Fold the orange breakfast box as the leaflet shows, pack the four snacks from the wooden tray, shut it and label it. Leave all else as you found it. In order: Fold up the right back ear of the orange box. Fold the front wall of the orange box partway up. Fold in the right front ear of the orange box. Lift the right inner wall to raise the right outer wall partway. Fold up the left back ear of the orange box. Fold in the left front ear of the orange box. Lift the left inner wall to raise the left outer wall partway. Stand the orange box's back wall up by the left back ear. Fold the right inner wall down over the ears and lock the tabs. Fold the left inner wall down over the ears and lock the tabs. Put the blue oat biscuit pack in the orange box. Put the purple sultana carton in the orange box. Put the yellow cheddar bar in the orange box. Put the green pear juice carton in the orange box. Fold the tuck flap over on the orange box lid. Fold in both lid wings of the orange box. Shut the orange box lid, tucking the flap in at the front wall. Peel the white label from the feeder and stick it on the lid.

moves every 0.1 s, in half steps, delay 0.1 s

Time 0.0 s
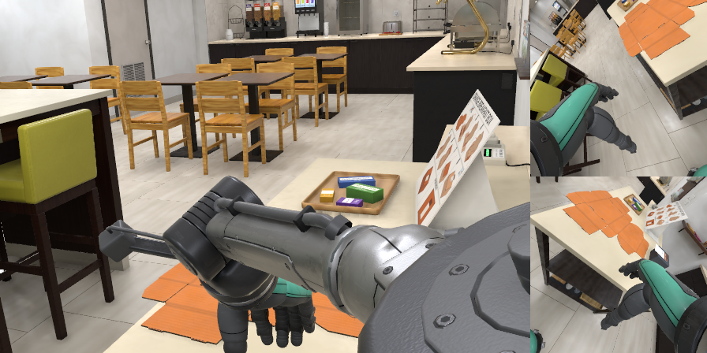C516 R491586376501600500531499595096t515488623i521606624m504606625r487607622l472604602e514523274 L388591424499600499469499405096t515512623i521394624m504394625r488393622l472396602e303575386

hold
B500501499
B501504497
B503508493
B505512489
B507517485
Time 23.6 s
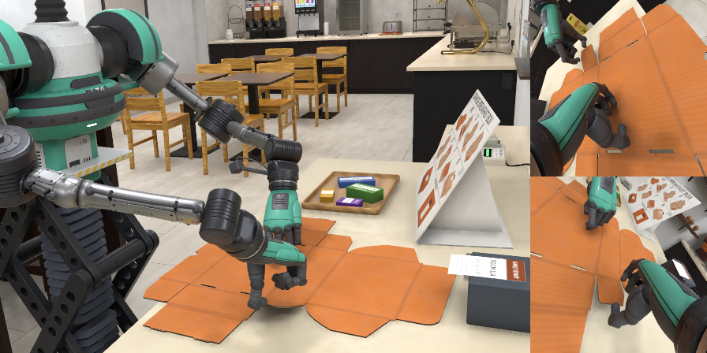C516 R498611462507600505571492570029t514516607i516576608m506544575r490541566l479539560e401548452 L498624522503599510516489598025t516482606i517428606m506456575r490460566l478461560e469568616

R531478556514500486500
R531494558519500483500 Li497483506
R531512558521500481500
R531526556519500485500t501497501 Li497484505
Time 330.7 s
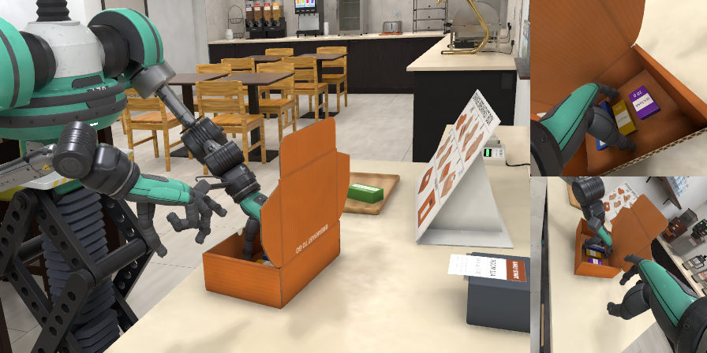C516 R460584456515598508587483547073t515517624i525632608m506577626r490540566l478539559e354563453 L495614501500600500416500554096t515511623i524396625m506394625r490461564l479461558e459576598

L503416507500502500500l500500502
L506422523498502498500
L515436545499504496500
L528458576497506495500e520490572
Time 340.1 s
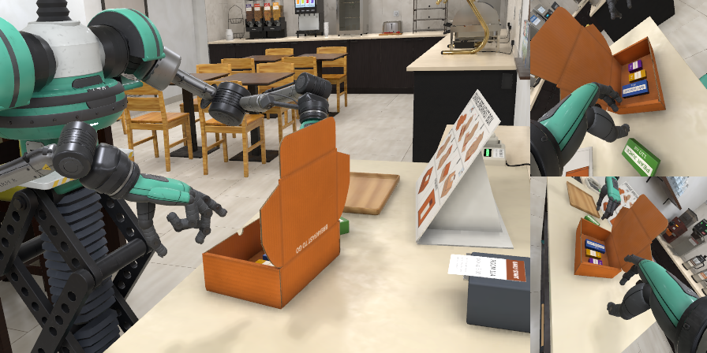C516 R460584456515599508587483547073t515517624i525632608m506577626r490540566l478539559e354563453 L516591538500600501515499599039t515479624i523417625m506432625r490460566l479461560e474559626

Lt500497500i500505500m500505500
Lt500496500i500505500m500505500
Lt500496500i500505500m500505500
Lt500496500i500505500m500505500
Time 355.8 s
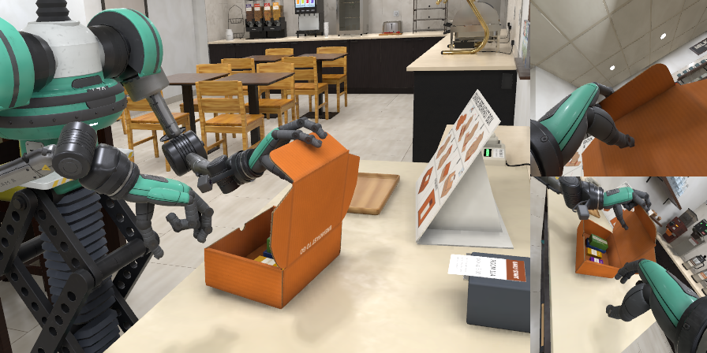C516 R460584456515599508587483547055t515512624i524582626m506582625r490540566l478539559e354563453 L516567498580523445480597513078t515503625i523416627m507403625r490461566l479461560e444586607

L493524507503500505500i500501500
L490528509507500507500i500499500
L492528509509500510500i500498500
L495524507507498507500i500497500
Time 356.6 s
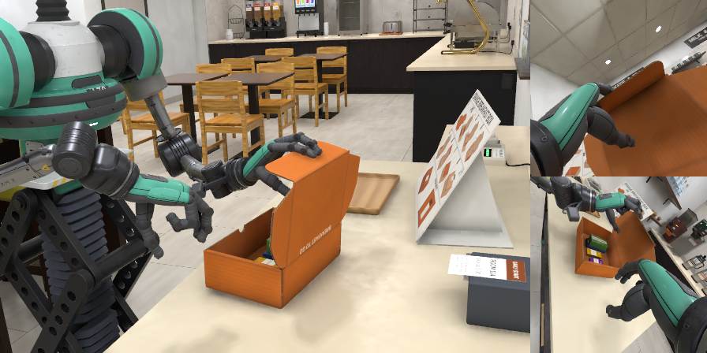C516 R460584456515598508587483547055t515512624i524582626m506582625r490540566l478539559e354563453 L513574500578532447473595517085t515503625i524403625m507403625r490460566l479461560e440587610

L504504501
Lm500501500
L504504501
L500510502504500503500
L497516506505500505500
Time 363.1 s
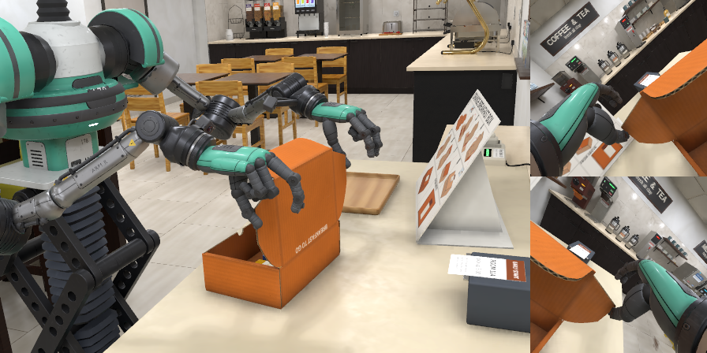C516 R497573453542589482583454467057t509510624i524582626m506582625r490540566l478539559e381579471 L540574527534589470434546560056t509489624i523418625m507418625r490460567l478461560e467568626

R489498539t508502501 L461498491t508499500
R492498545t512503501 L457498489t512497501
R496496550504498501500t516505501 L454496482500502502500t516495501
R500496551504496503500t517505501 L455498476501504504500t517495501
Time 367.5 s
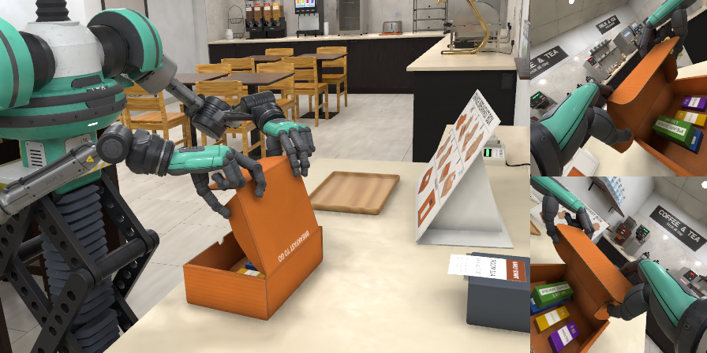C516 R484575474551586503585449510052t514514625i524583625m506578625r490542559l479540554e361576465 L508579516518587454469550581056t515489624i523417625m506418626r490460567l478461560e463568634

Rl500499502
R505528493505498505500i500498500r500499504l500500502 Li501502500
Rl500500502
Rt502501500r500499504
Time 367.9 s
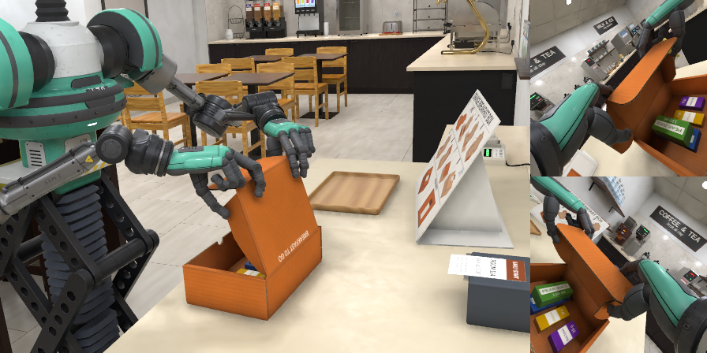C516 R484575473551586503585449510053t513513625i524584625m506579625r490541560l478540556e361576464 L507579516518587454469550581056t515489624i524417625m506418626r490460567l478461560e463568635

Rl501500502
hold
Rt501500500r501500504 Li501503501
hold
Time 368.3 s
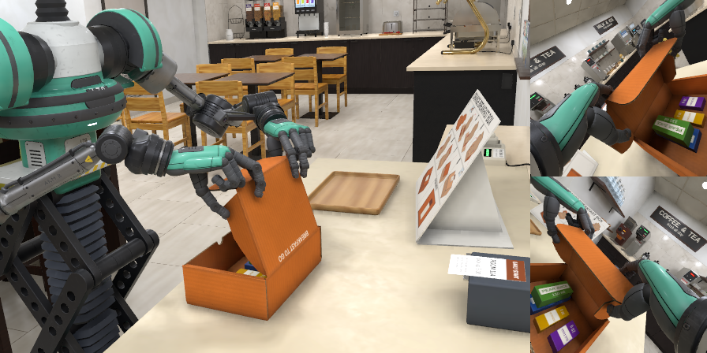C516 R484575473551586503585449510054t514513625i524585625m506579625r490541561l479540558e361576464 L507579516518587454469550581056t515489624i524417625m506418626r490460567l478461560e463568635

L505500505
Ri500497500 L509496518500502500500i500503500
L513490533
L516486539i499504499
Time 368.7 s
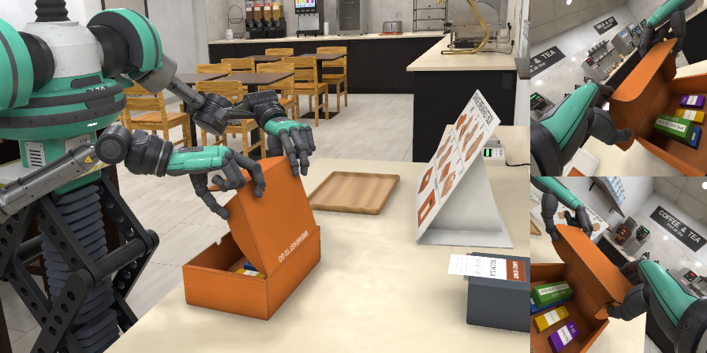C516 R484575473551586503585449510054t514512625i524585625m506579625r490541561l479540558e361576464 L508578519518587454469550581056t515489624i524417626m506418626r490460567l478461560e463566638

L516480539500498500500
R507528497 L518478536500496500500
L520476526498494500500
L525478510498492500500i500499500
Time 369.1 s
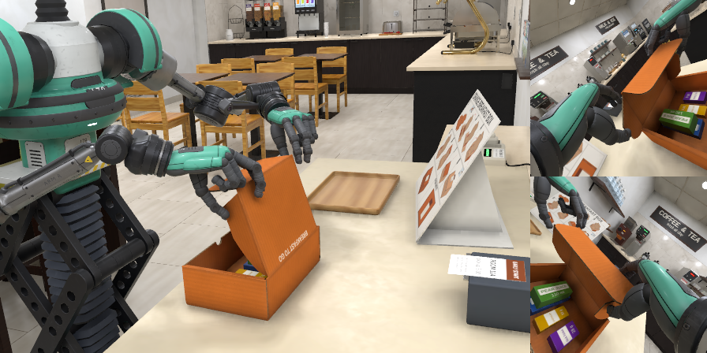C516 R484575473551586503585449510055t514512625i524585625m506579625r490541562l479540558e361576464 L511573527519586454467550580054t515489624i523421625m506418626r490460567l478461560e463562644

L522484490498492500500i500498500
L516494474498492500500
L506504466498494500500
L491510468498494500500i500499500
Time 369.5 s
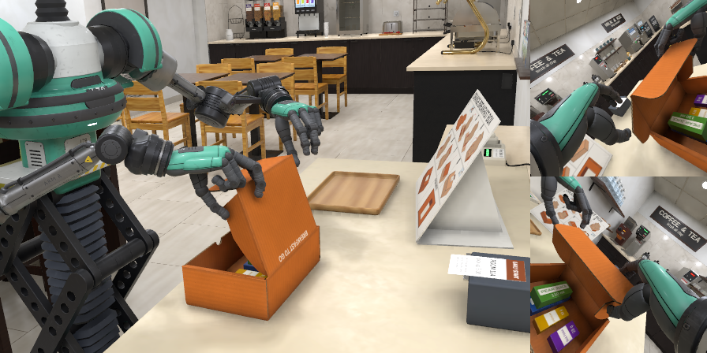C516 R484575473551586503585449510055t514512625i524585625m506579625r490541562l479540558e361576464 L513571524522586453463552577055t515488624i523419625m506418626r490460567l478461560e464564640

L480512472500492500500
L473514477500490500500
L471512479498492500500
L473510479498494500500t501499500
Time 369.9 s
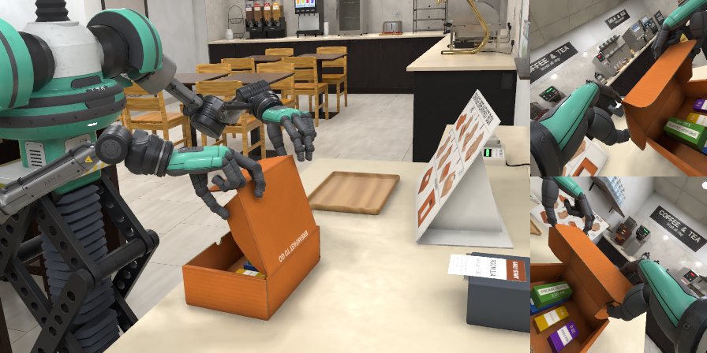C516 R484575473551586503585449510055t514512625i524585625m506579625r490541562l479540558e361576464 L508573520525585454459553575055t514489624i523418625m506418626r490460567l478461560e460570636

L477508478
L482506475t503499501
R507526497 L486506475500502500500
R507524497 L490504478
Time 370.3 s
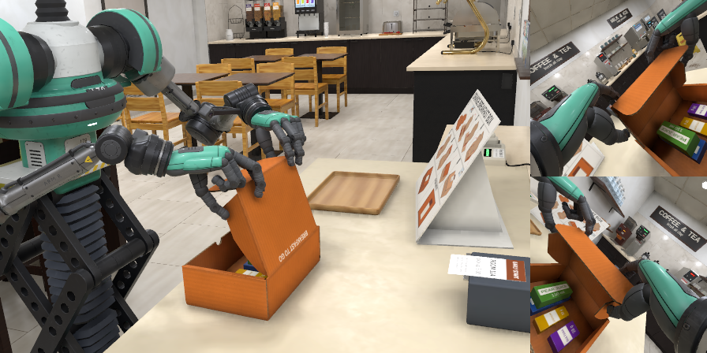C516 R484575473551586503585449510055t514512625i524585625m506579625r490541562l479540558e361576464 L504574516526585454459553574055t513488625i523417625m506418626r490460567l478461560e458573632

R507518497 L495504483502502502500t504500500
R507510497 L498504489502502502500t504500500
R506504499 Lt505500500i501502501
R504498499
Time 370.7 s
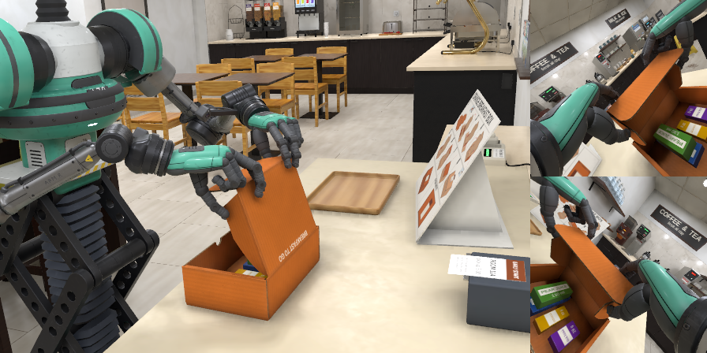C516 R484574473550586504586450510055t513512625i524584625m506579625r491541562l479540558e362576464 L503574514525585454459553575056t514488625i523416625m506418626r490460567l478461560e459574631

R500494498
R497492495502498500500 L500504500500502500500t501499500i501500500m500501500
R495494493502496498500t501503500 L500504502t500494499i500502499m500503499r500500498l500500499
R492498488501494496500 L499504504500504500500t499489499i499504499m500505499r500500497l501500497
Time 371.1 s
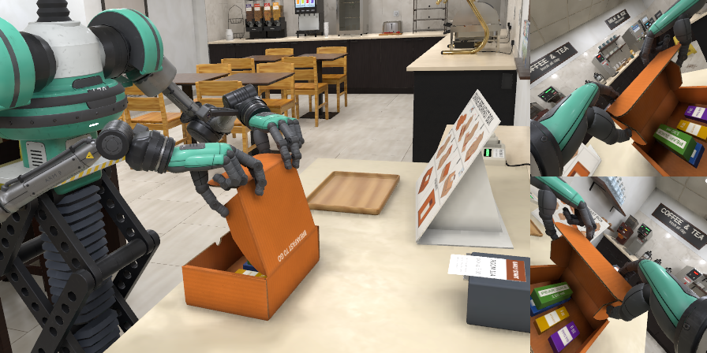C516 R484573473550587506586450510055t514511625i524583625m506579625r491541564l479540558e361575463 L503574514525585454460552575055t516488624i524416626m506419625r490460566l478461560e459573631

R490502484 L499504504t500491499r500500497
R490502484501496496500t501502500 L499502504500504500500t500494500i500506500m500503500r500500497l501499497
R496500489i500499500 Lt501498500r500500497
R499500496 L502502502t501499500i500505500r500500497l500500498
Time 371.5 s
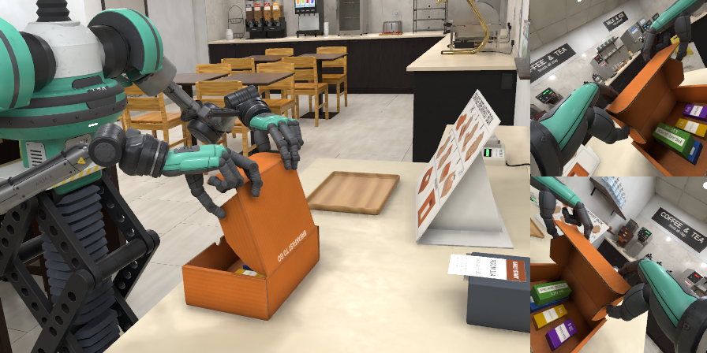C516 R483573470552585508584448512054t514512625i524583625m506579625r491541564l479540558e358573461 L503575515524585453462552576048t514483624i524416625m506424625r490460562l479460556e459572633

R500500500 Lt501500500i500504500m500499500r500499498l500499498
Lt501500500r500499500l500499500
Li500503500m500498500r500499501l500500501
Lt502500500r500500502l500501502
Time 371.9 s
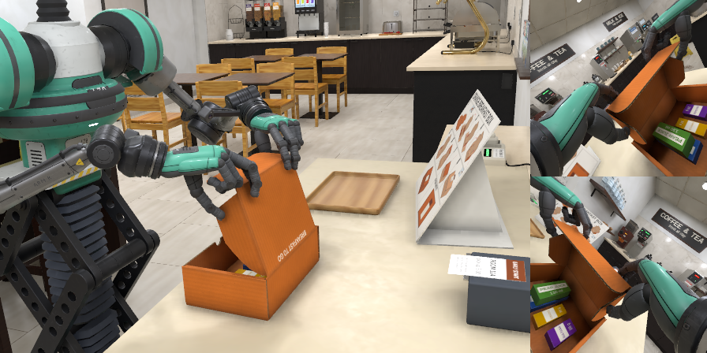C516 R483573470552585508584448512054t514512625i524583625m506579625r491541564l479540558e358573461 L503575515524585453462552576050t514485624i524416625m506422625r490459561l479460555e459572633

Lr500500502l500501502
R500500502
Lt501500500r500500502
R500502502 Ll500500501
hold
R500500502 Li500502500
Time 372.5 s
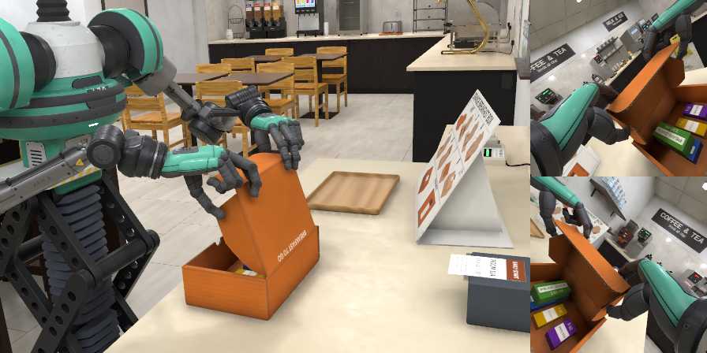C516 R482573470552585508584448512054t514512625i524583625m506579625r491541564l479540558e358573461 L503575515524585453462552576051t514486624i524417625m506422625r490459564l478461558e459572633

hold
R500502502500498500500 L498502500l501500501
R497506504500496500500 L492506501
R493512505500492498500 L485512504500502500500
R489520504500490498500 L481516505498504500500
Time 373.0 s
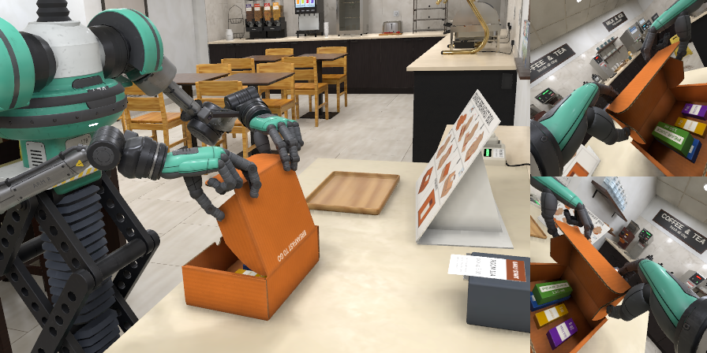C516 R482575471552585509584448515054t514512625i524582625m506579625r491541564l479540558e357572461 L502576515523585453462552576051t514485624i524417625m506422625r490459564l479461559e458573634

R489522504500490498500 L481520505498506500500
R489526506500492502500 L481526503502504500500
R488530508499494504500t501499500m500503500r500500502l500499501 L483530503504504503500
R491532507499496506500 L486532502506502503500
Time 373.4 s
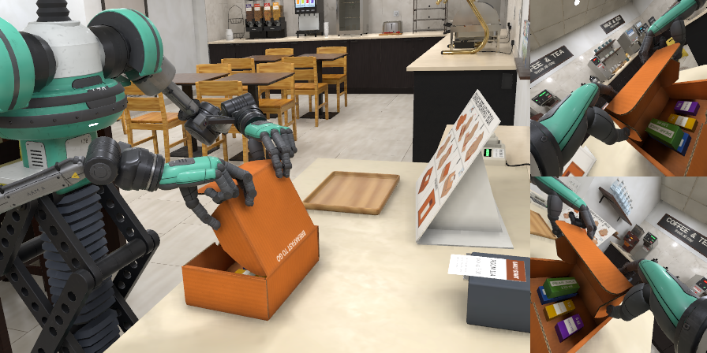C516 R479580472550586512583448520054t514512625i524582625m506580625r491541565l479539559e354571460 L498580516522586453464552578051t514486624i524416625m506422625r490459564l479461559e456573636

R495520503 L494522501
R498508502500500502500 L498510500
R500500500
hold
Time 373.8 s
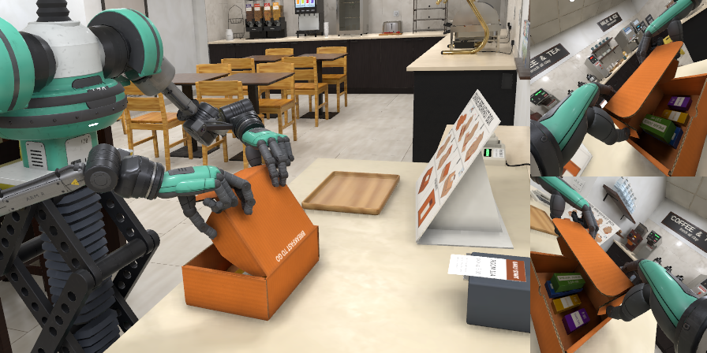C516 R479582472549587512584450521056t514511625i524582625m506582625r491541566l479539559e353571460 L497583517521586454464550579052t514486624i524416625m506422625r490459564l479461559e456573637

R500500500t502501499 L500500500
hold
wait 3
R498504500500500502500t501502501 L498506498502500500500
R498510500 L496514497
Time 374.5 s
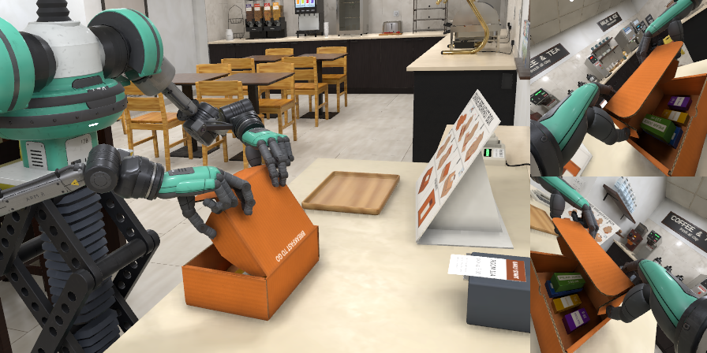C516 R479582472549587512584450521056t515511624i524582625m506582625r491541566l479539559e353571460 L497583517521586454464550579052t514486624i524416625m506422625r490459564l479461559e456573637

R496522501500502502500 L494526499504500503500
R494530501500504502500 L493534503502498502500
R494536501500506500500 L495538503500494500500
R494536499500508498500 L495538503498492498500
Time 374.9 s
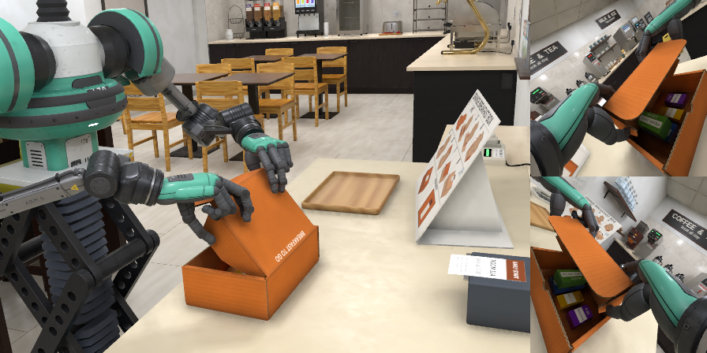C516 R477587472548587511585451520055t515512625i524582625m506582625r491541566l479539559e352572462 L496588517520587456463549579052t514486624i524416625m506422625r490459564l479461559e453575637

R496532499500508498500 L497536504498492498500
R496528499500506498500i500499500 L497532504498494500500
L500520502500496500500
R500508500500502500500
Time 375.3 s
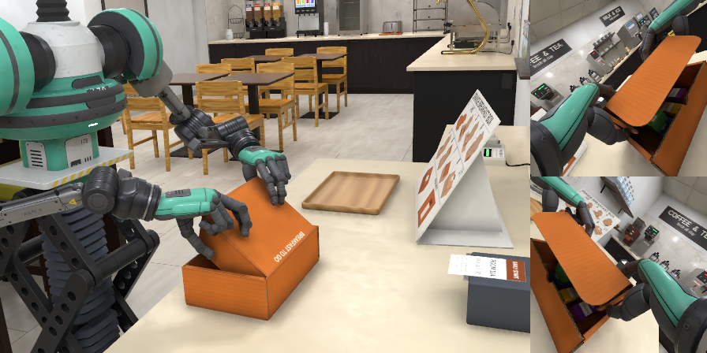C516 R476593472549587509585450516055t515512625i524582625m506582625r491541566l479539559e349574465 L496594518523586455460550576053t514486624i524416625m506422625r490459564l479461559e448578637

hold
Rt501501500
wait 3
R502500498t500501500
hold
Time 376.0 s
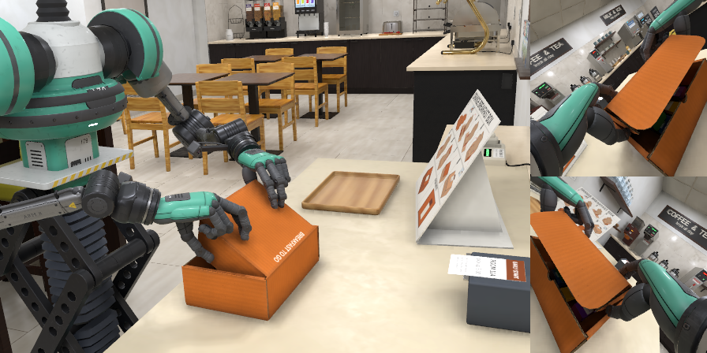C516 R477594472549587509585450515055t515512625i524582625m506582625r491541566l479539559e349574465 L496594518524587456459550576053t514487624i524416625m506422625r490459564l479461559e448578637

R502500498i500499500
hold
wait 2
R506500499497488506500t500494500i500506500m500506500 L502502500t501499500i500501500
R512498498494476511500t500487499i500511500m500511500 L504500503t501500500i500501500
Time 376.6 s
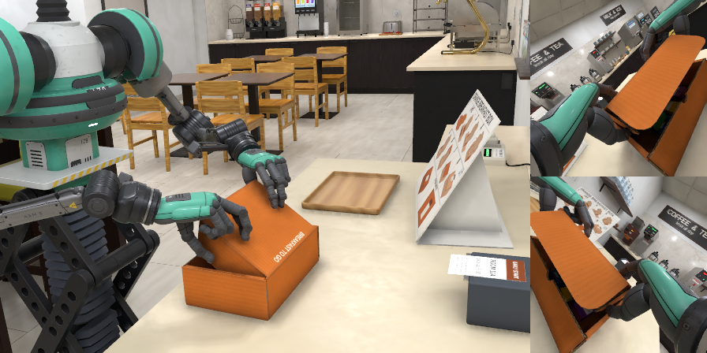C516 R477594472549587509585450515055t515512625i524582625m506582625r491541566l479539559e350573464 L496594518524587456459550576053t514487624i524416625m506422625r490459564l479461559e448578637

R517498495491466515500t500482499i500514500m500514500 L506490511t500501500i500499500m500499500
R517498495491462517500t501484499 L509472520500496500500t500502500i500499500m500498500
R517498497489460516500t500493500 L504438525502490502500t500503500i500498500m500497500
R516496499489460516500t500502500m500501500 L496404524504486503500t500503500i500498500m500497500
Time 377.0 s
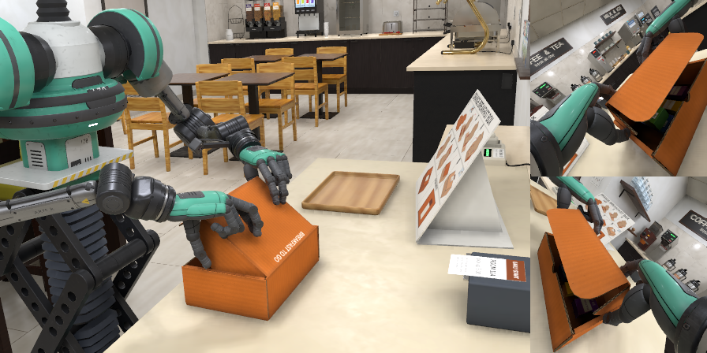C516 R480594471537592513584461538090t515492624i524597626m506596625r491541566l479539559e361568456 L497591520524587456458550576056t514488624i524413625m506420625r490459564l479461559e449576639

R516496499489460518500t500505501 L487382516504480503500t500509500i500492500m500490500r500500501
R517498497489458518500 L479384503500476500500t501513500i500488500m500485500
R518500499491458519500t500502500i501499500 L458416471489470490500t501511500i500492500l500500501
R516500499491462517500 L440450437481466479500i499498500m500493500e452556403
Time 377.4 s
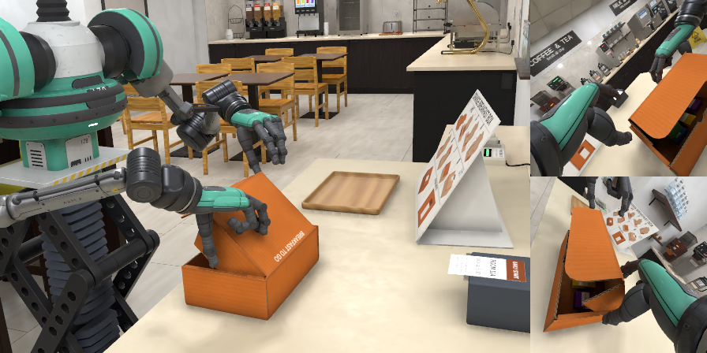C516 R483593470522596514573474563086t515496625i523598625m506597625r491541566l479539559e377564454 L494569523530587461447549569079t515499624i524403625m506407625r490459565l479461559e450579630

R512500500491470515500i502499500 L425478414474462471500e421562393
R508500499492478511500i502499500 L422492410473464469500t500501500r500501501e429544403
R504502501495486507500 L424508424474470471500i500501500e440528433
L434526448482480477500e449516463
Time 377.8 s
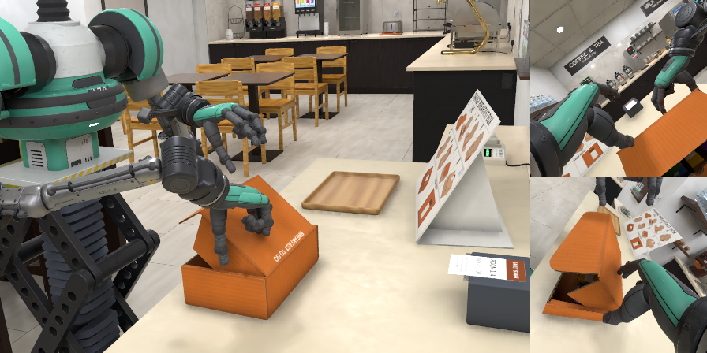C516 R485593470511599513562483577085t515497624i523597625m506597625r491541566l479539559e387562454 L481564506555572458444569545085t515503624i523403625m507403625r490460566l479461560e437589612

Ri502498501 L447540477488488486500e456510495
R500502502 L460546499
L476536508
hold
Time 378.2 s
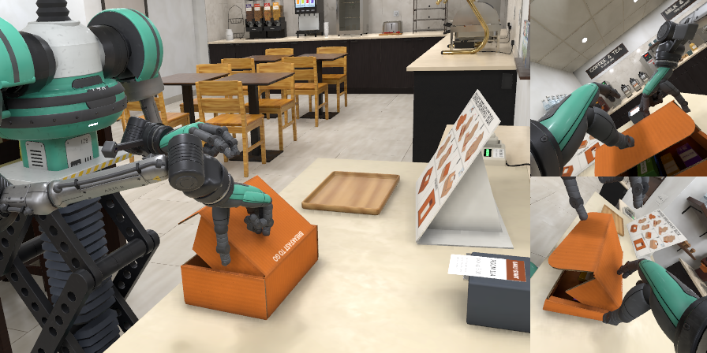C516 R485592470510599513561484578085t515497624i524597625m506597625r491541566l479539559e387561454 L471572502564564457446577535085t515503624i523404625m507403625r490460566l479461560e430590613

hold
hold
hold
hold
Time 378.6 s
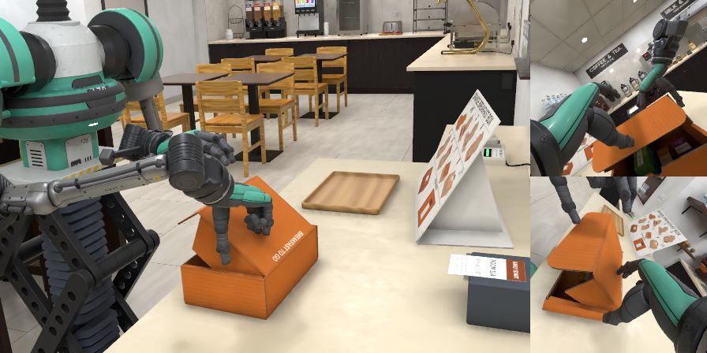C516 R485592470510599513561484578085t515497624i524597626m506597625r491541566l479539559e387561454 L471573503564564457446577536085t515503624i523404625m507403625r490460566l479461560e430590613

L502498502
hold
L500498502
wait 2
Ri501498500
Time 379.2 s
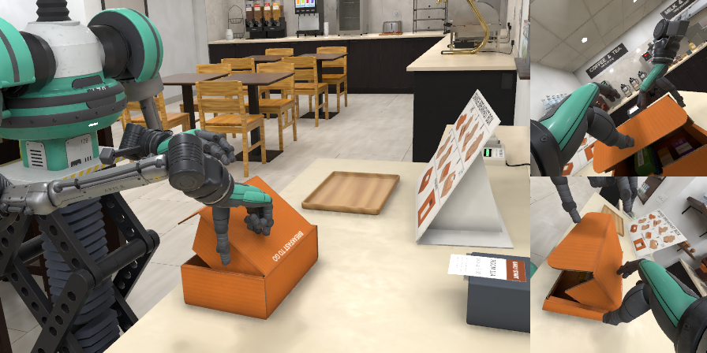C516 R485592470510599513561484578085t515497624i524597626m506597625r491541566l479539559e387561454 L471573503564564457446577536085t515503624i523404625m507403625r490460566l479461560e430590613

L500500498
L501502492
Ri500498500 L501506484
L500508478
L502510476500502500500
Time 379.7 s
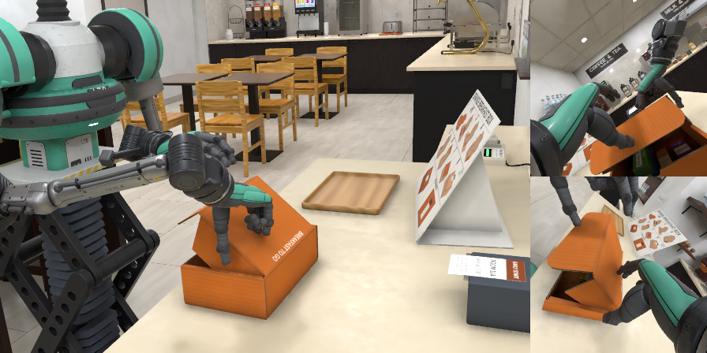C516 R485592470510599513561484578085t515497624i524597625m506597625r491541566l479539559e387561454 L471574500563564457446577536085t515503624i523404625m507403625r490460566l479461560e430590611

L505512481
R498504502 L508514487
R497506504 L510516491
L512516492
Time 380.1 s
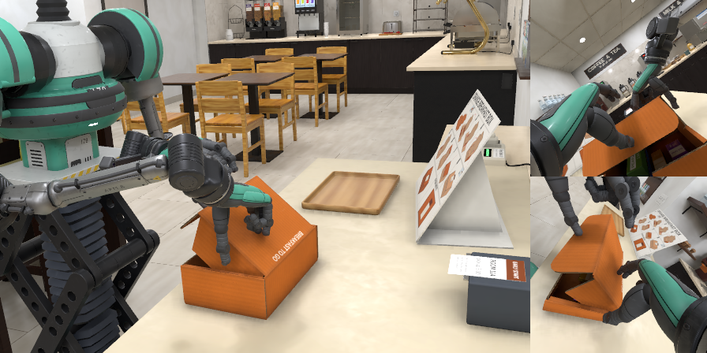C516 R485593471510599513561484578085t515497624i523596625m506597625r491541566l479539559e387561454 L472576497563564457447576536085t515504624i523404625m507403625r490460566l479461560e430590609

R497506504 L513514492
R495506503i502499501 L513512494t501499501
R495508503 L513510494t501498501
R495508503498502500500i502500501 L515508494
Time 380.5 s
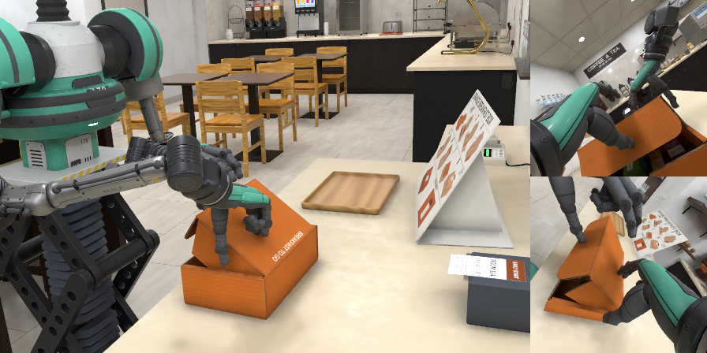C516 R484593471510599513561484578085t515497624i523596626m506597625r491541566l479539559e386562454 L474579496563565457447576536087t515506624i523404625m507403625r490460566l479461560e431590608

R497506506 L515506494t501496501
R497508506i503500500 L513502494t501495501
Lt501494501
L504500499
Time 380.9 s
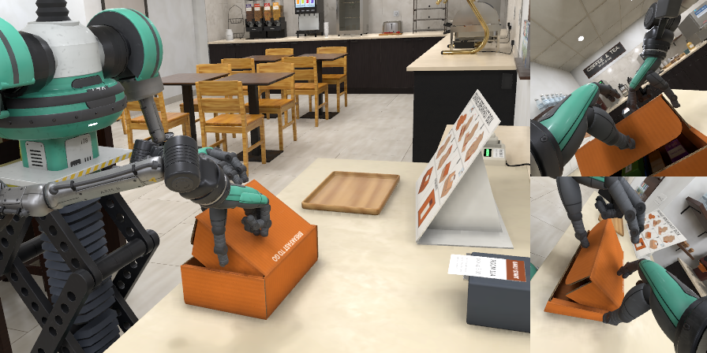C516 R484593471511599513562483577084t515497624i523596626m506597625r491541566l479539559e385562454 L476580495563565457447576536088t515506624i523404625m507403625r490460566l479461560e432590608

Ri504501500 Lt500493501
Lt500492501
hold
R497508506497500504500 L500504502t500492501
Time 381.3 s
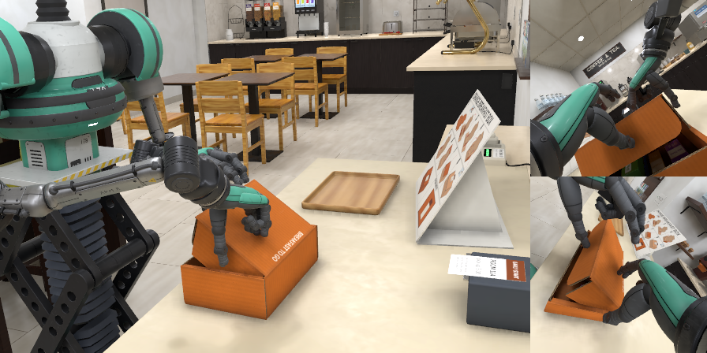C516 R484593471511599513562483577085t515497624i523596626m506597625r491541566l479539559e385562454 L476580495563565457447576536086t515504624i523404625m507403625r490460566l479461560e432590608

R495510507495500505500 L497512504
R492512509493498507500i504501499 L495520503
R492514509490498509500 L495524503
R492516509490498509500 L495526505
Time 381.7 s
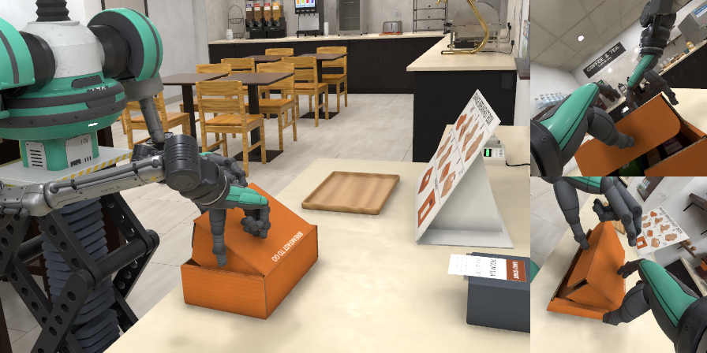C516 R483594472508599510562487577085t515497624i523598625m506597625r491541566l479539559e385562454 L475583495563565457447576536085t515503624i523404625m507403625r490460566l479461560e431590609

R493516507490498509500i504499500 L495526505
R495516507490498509500 L495524503
R495516507491500507500i504498501 L496518501e505500505
R495516507491500507500 L498514502
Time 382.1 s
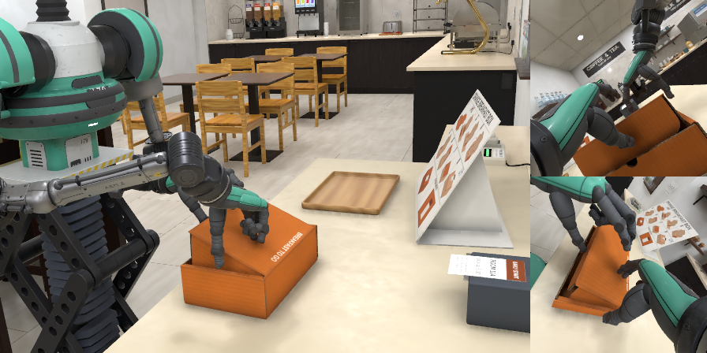C516 R482596472504600505563494578086t515497624i524598625m506597625r491541566l479539559e386561454 L474588496563565457446576536084t515503624i523404625m507403625r490460566l479461560e430590611

R495518507491498507500i503498501 L498510502
R497514506493498507500 L495504505
Ri503497501 L490498512502500500500
R497510504495498503500 L484496524507500507500
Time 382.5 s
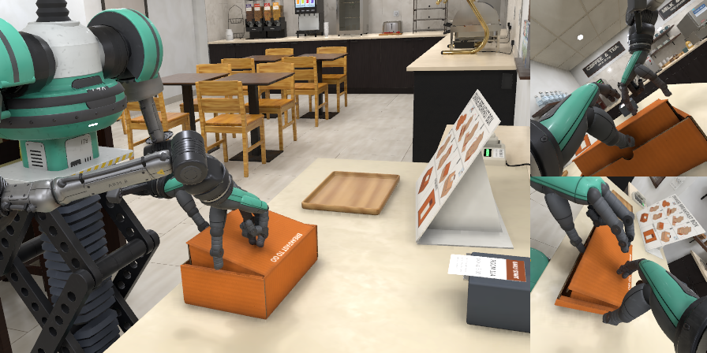C516 R482597472501600502563498578085t515497624i525598625m506597625r491541566l479539559e387561454 L473590497563565457446576537084t516502624i523404625m507403625r490460566l479461560e430590612

Ri502497501 L480498533511500518500
L481502539519500532500t500501500
R498502502498500502500 L485508540528500541500t500504499
Ri500498500 L490512537531500544500t500505499e498500489
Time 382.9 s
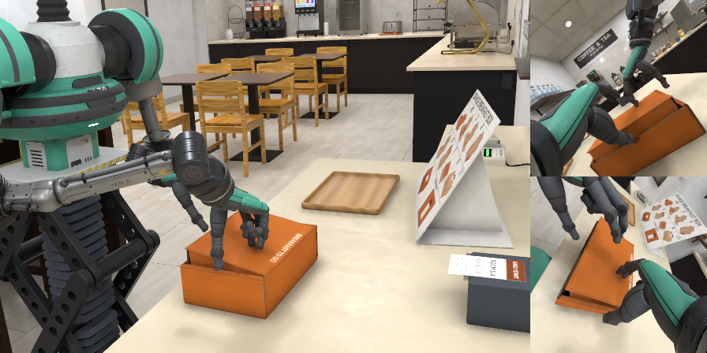C516 R482598473501600501562499578085t515497624i525597626m506597625r491541566l479539559e387561454 L469591505549580466433560545081t515500625i523404625m507403625r490460566l479461560e426591615

R498502500 L493512531530500541500e525496484
L494508521519500530500t500502500e533496487
L496504510510500514500e519498493
R500500500i499497500
